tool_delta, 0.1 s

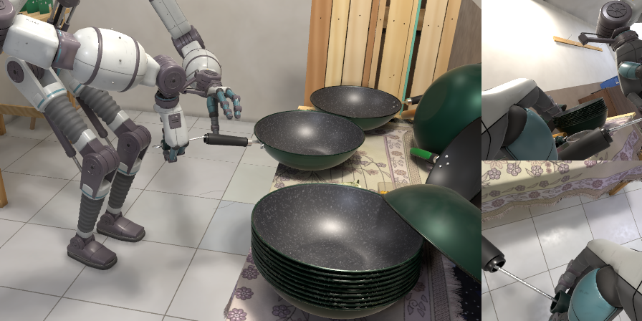R -199 662 1377, -31 71 63, 32 70 -63, 28, tips 21 32 153, 30 79 155, 6 80 154. L -43 647 1502, 16 62 -76, -39 75 53, 115, tips 22 11 153, 30 -122 156, 6 -128 155. Base. Camera 1347, 1 46 89, 100 -2 0

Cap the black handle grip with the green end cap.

R499495500499499504485t502518495i500486496m500495498 L495501501500501499483t500488500i500505499m500511500 B500500500
